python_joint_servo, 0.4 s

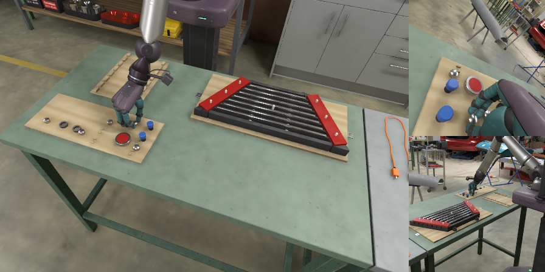R joints -11 52 -7 97 -102 11 127, 627 21 884, 0 0 -100, 94 -34 0, 13, tips 15 29 124, 24 57 126, 6 58 125, -10 40 67, -22 39 60. Torso joints 760. Base. Camera 1105 404 1525, -61 -18 -77, -33 94 4
arm.servo_j([-0.198, 0.909, -0.131, 1.696, -1.776, 0.190, 2.223])
arm.gripper.move(0.013)
arm.move_thumb(0.015, 0.029, 0.124)
arm.move_index(0.024, 0.057, 0.126)
arm.move_middle(0.006, 0.058, 0.125)
arm.move_ring(-0.010, 0.040, 0.067)
arm.move_little(-0.022, 0.039, 0.060)
torso.move(0.760)
base.move(0.000, 0.000, 0.000)

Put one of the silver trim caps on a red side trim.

arm.servo_j([-0.173, 0.756, -0.065, 1.748, -1.357, 0.246, 1.767])
arm.gripper.move(0.000)
arm.move_thumb(0.016, 0.040, 0.122)
arm.move_index(0.023, 0.055, 0.124)
arm.move_middle(0.007, 0.052, 0.124)
arm.move_ring(-0.010, 0.040, 0.062)
arm.move_little(-0.020, 0.039, 0.056)
